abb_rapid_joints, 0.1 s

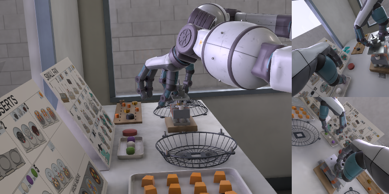R joints 134 52 -92 126 69 -65 50, 664 -78 136, 0 0 -100, 87 50 0, 26, tips 22 34 153, 34 80 155, 8 81 154. L joints 116 59 -76 120 66 -43 25, 744 97 147, 25 -24 -94, -69 64 -35, 40, tips 22 -28 153, 30 -88 154, 6 -88 154. Torso joints 277. Base. Camera 707 1263 386, 5 -98 -20, -100 -4 -5
T_ROB_R: MoveAbsJ [134.2,52.3,-91.5,126.2,69.5,-65.2,50.0], vmax, fine, tool0;
T_ROB_R: g_MoveTo 26.1;
T_ROB_R: Set_thumb [21.5,34.0,153.2];
T_ROB_R: Set_index [34.3,80.0,154.6];
T_ROB_R: Set_middle [8.4,80.9,154.3];
T_ROB_L: MoveAbsJ [115.6,58.7,-75.6,119.8,66.5,-43.2,25.4], vmax, fine, tool0;
T_ROB_L: g_MoveTo 40.2;
T_ROB_L: Set_thumb [21.6,-27.7,153.3];
T_ROB_L: Set_index [29.6,-88.3,154.4];
T_ROB_L: Set_middle [6.1,-88.4,154.3];
Set_torso [276.9];
Set_base [0.0,0.0,0.0];

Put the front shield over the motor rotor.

T_ROB_R: MoveAbsJ [134.0,52.5,-91.5,126.1,69.4,-65.1,49.8], vmax, fine, tool0;
T_ROB_R: g_MoveTo 11.1;
T_ROB_R: Set_thumb [24.5,62.7,144.1];
T_ROB_R: Set_index [31.8,66.0,150.5];
T_ROB_R: Set_middle [7.8,67.1,149.4];
T_ROB_L: g_MoveTo 39.9;
T_ROB_L: Set_thumb [21.8,-27.7,153.3];
T_ROB_L: Set_index [29.6,-87.6,154.0];
T_ROB_L: Set_middle [6.1,-87.6,154.5];
